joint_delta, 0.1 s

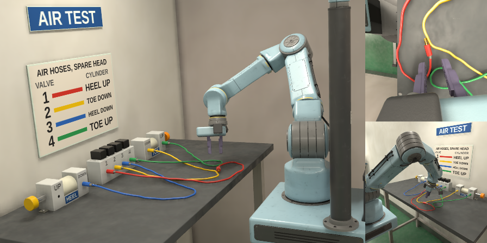R joints 78 51 73 121 -58 68 -112, 411 -144 892, -11 29 -95, 93 36 0, 27. Torso joints 469. Base. Camera -247 1396 1346, 45 -87 -20, -89 -45 -7

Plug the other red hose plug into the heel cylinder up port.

R504502497503496502487500 B500500500
